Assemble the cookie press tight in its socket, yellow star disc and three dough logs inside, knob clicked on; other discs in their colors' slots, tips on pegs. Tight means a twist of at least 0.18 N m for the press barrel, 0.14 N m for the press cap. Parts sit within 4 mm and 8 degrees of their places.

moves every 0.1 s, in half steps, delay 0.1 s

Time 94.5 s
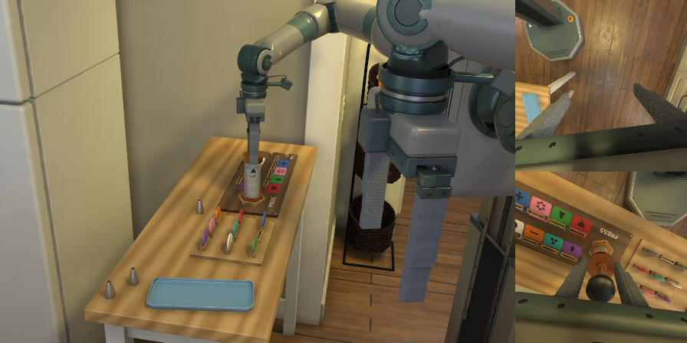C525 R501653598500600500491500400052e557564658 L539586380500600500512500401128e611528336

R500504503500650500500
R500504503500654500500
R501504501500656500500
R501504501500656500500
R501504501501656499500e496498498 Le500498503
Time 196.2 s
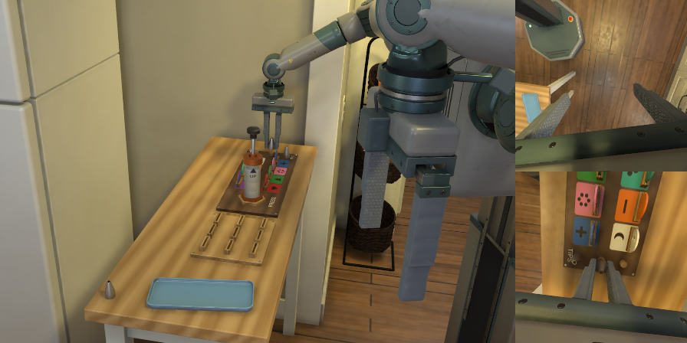C525 R516677677500600500402500518021e588567663 L539586381500600500512500401128e611527336

hold
R502498496
hold
hold
R503506500
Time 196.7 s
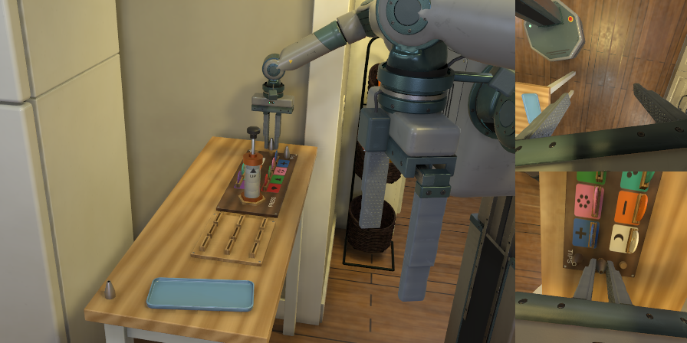C525 R515677676500600500402500518021e588567663 L539586381500600500512500401128e611527336

R504514502
R503526503
R503532503
R503526500
hold
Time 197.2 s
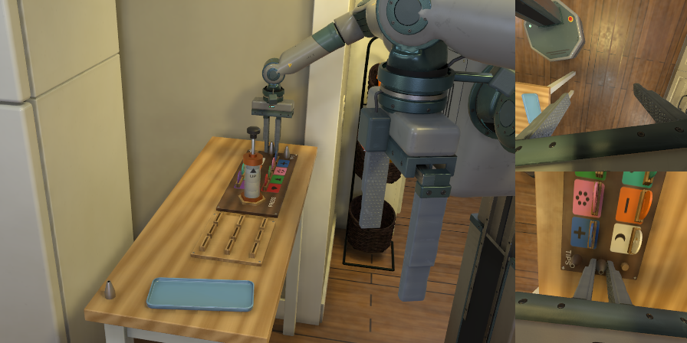C525 R516682677501600500402501518021e584567663 L539586381500600500512500401128e611527336

hold
hold
R501498499
hold
R501498499500500500513
hold
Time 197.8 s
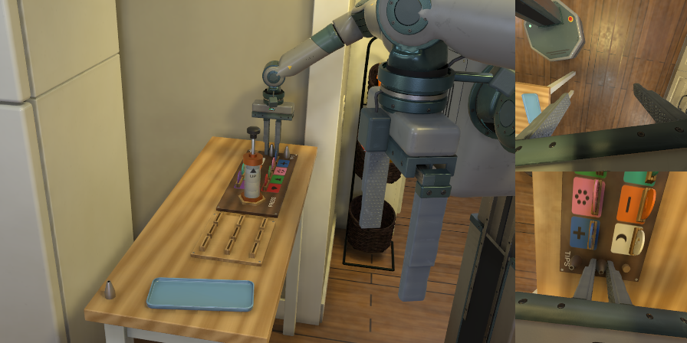C525 R516683677500600500402500518021e584567663 L539586381500600500512500401128e611527336

hold
hold
R501494499
R501474499
R500448497
R492414485e545504500
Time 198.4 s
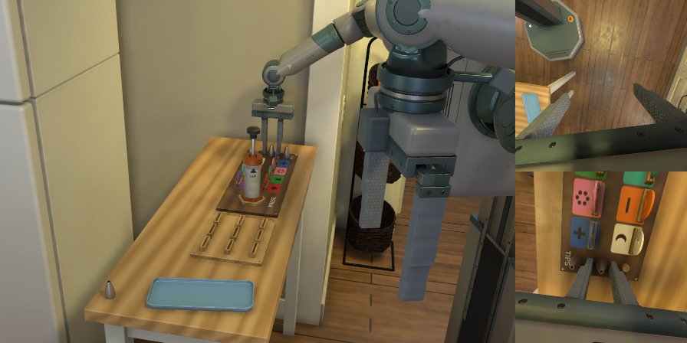C525 R516681676501600500402501518034e585567663 L539586381500600500512500401128e611527336

R481394466
R457402431
R436426399500500500506
R420456375
R412476364
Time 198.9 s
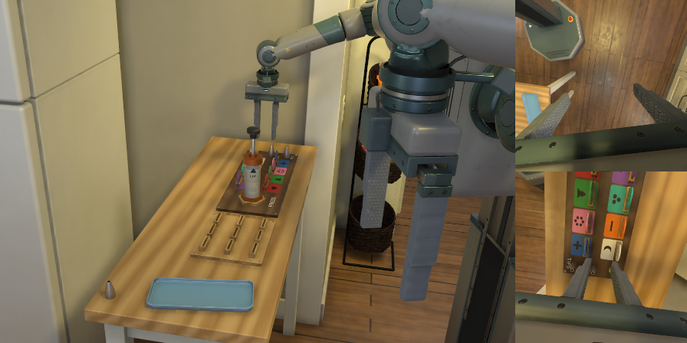C525 R507664663500600500402500519040e586567663 L539586381500600500512500401128e611527336

R410488358
R410494355
R409496356
R409498356
R410500355
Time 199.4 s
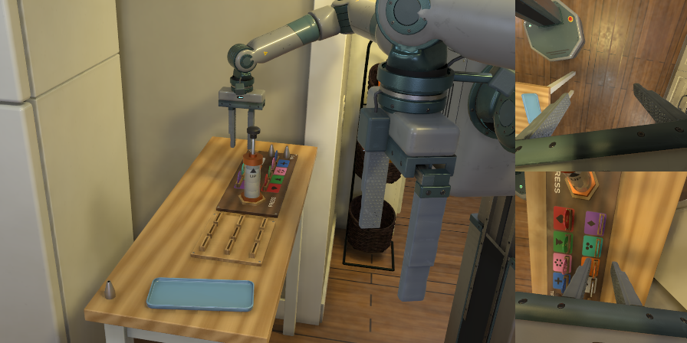C525 R488663635500600500402500519040e564565660 L539586381500600500512500401128e611527336

R410500355e359494454
R410498355e359490444
R411496356
R413496355
R416496352
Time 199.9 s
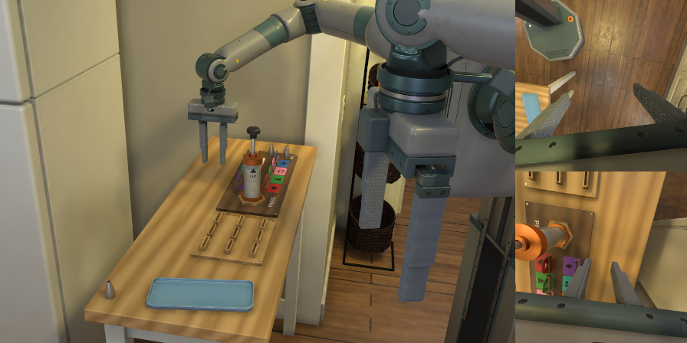C525 R470663606500600500402500519040e536564649 L539586380500600500512500401128e611528336

R422498350
R428498347
R435498344e382498399
R441498341e391500391
R445498340e394500385
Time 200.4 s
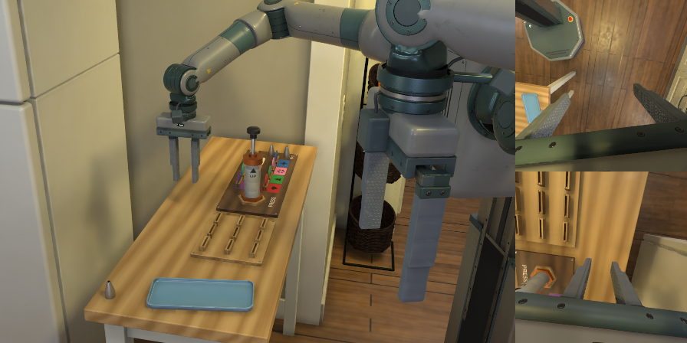C525 R455663576501600500402501519040e512564631 L539586380501600500512500401128e611528336

R449498339
R451498337
R452496336
R455498336
R454498337
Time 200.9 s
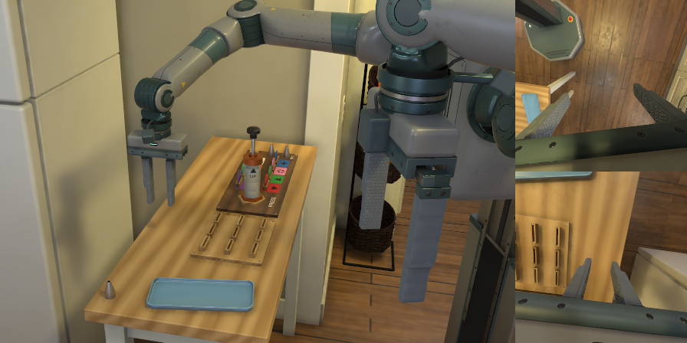C525 R444663543501600500402501519040e494566606 L539586380500600500512500401128e611528336

R454498337
R455498339
R455500339e456516340
R455504339
R456520343
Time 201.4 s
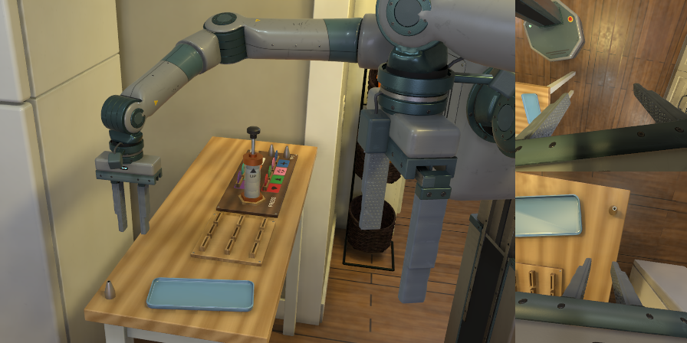C525 R436663514501600500402501519040e485569583 L539586380500600500512500401128e611528336

R460538353
R471554389
R481560428
R491546465
R495528488
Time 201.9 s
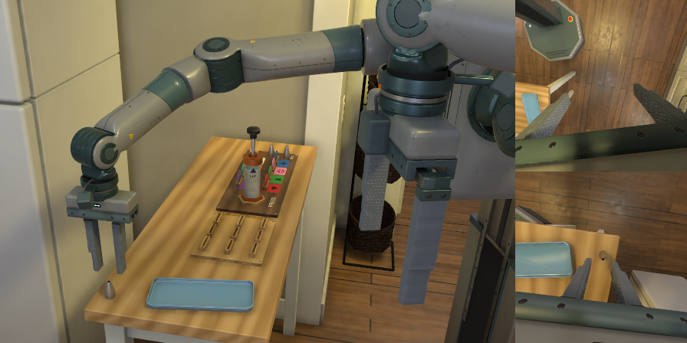C525 R429672490501600500402501519040e483579551 L539586380500600500512500401128e611528336

hold
hold
hold
hold
hold
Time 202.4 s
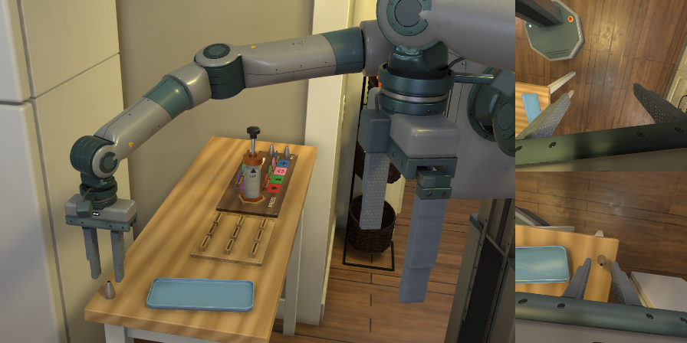C525 R428674489500600500402500519040e483580550 L539586380500600500512500401128e611528336

hold
R503496506
R504496507
hold
hold
hold
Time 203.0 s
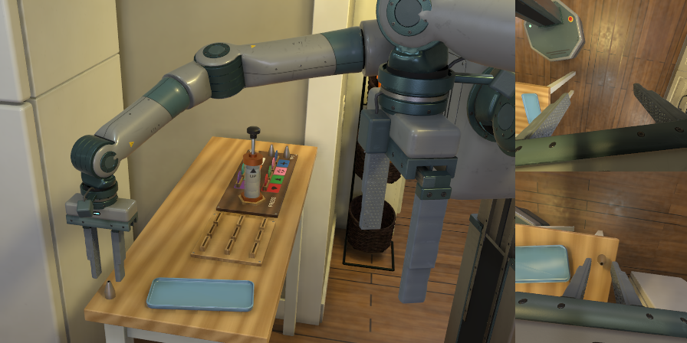C525 R428674490500600500402500519040e483579550 L539586380500600500512500401128e611528336

hold
R500518503
R498536504
R500548506
R498546504
R503544503
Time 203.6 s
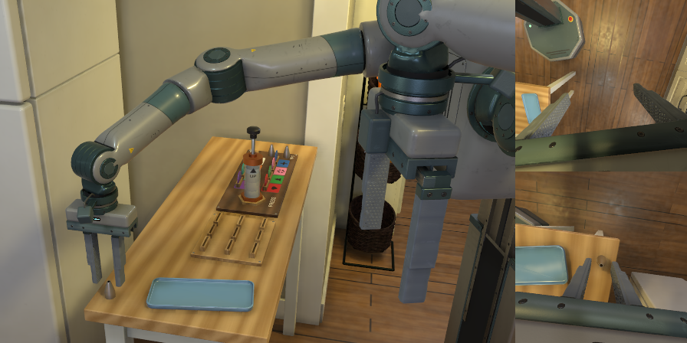C525 R428679490500600500402500519040e484584548 L539586380500600500512500401128e611528336

R503540503
R504528502
R503516503500500500460
R501504501
hold
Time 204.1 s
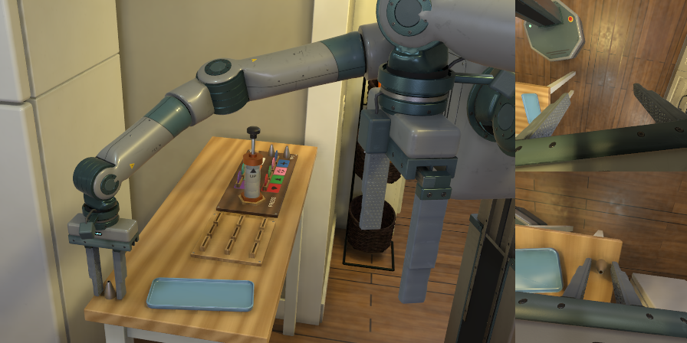C525 R428686490500600500402500519023e485588547 L539586380500600500512500401128e611528336

hold
R501494501
R503474503
R504446507
R508410527
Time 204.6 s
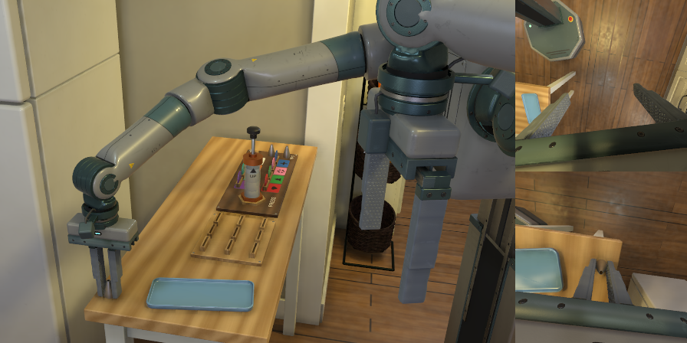C525 R428683490500600500402500518021e484586548 L539586380500600500512500401128e611528336

R520390555500500500500
R532394595
R543416628
R550448654e517448662
R555472666e528460660
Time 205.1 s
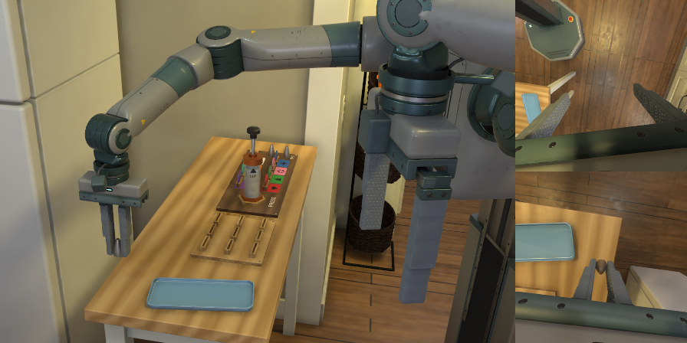C525 R432666505499600500402499518021e483573566 L539586380500600500512500401128e611528336

R557488672
R557494672
R559500673
R557498672
R557498672
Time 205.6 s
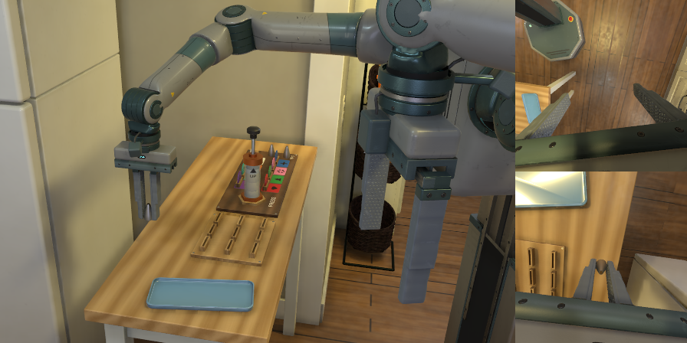C525 R444664541499600500402500518021e494567605 L539586380500600500512500401128e611528336

R557498672
R559498670e590490624 Le497494503
R559498670e593490615
R562498668e598490609
R563498666e605492602
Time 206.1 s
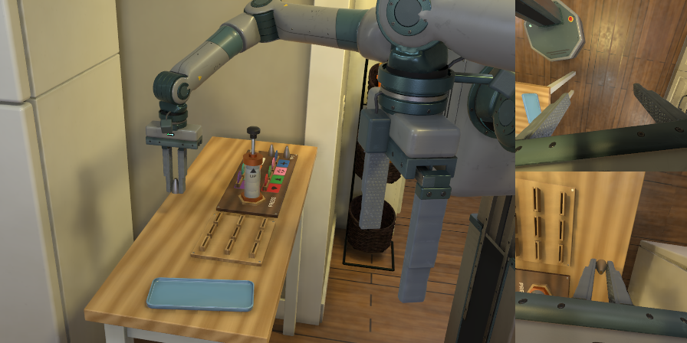C525 R455664575500600500402500518021e512565631 L539586380500600500512500401128e611528336

R568500665
R572498664
R575500664
R578500661
R579498660
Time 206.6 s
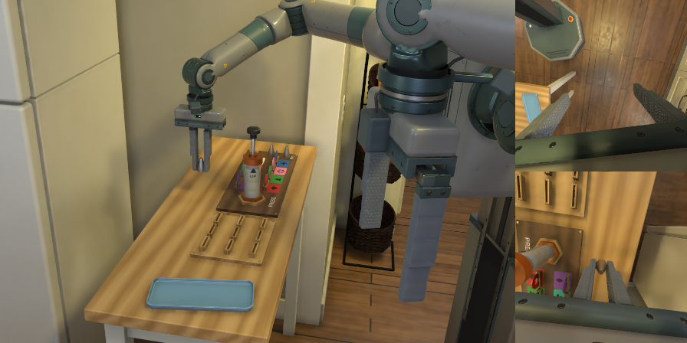C525 R468664608500600499402500518021e536565650 L539586381500600500512500401128e611528336

R581498659
R581498659
R581498659
R579498657
R578498659
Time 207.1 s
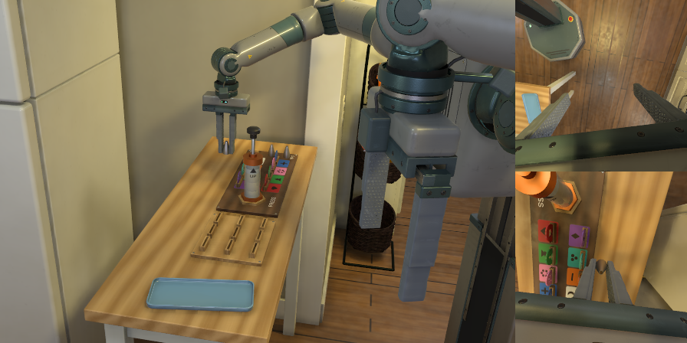C525 R484664640500600499402500518021e561566660 L539586381500600500512500401128e611528336

R581502659
R579508657
R577526651
R570546638
R555564606
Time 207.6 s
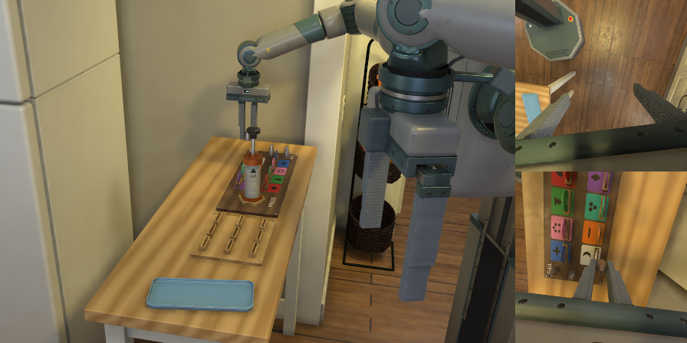C525 R499668670500600499402501518021e576566663 L539586381500600500512500401128e611528336

R535568568
R518552535
hold
hold
hold
